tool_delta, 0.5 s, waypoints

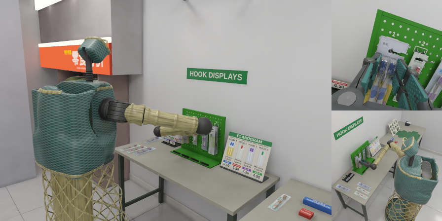R 126 550 1982, 73 -3 68, 68 -1 -73, 34. Base. Camera 798, 0 21 98, 100 -2 0

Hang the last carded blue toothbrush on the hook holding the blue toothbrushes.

R499499507500500500499 B500500500
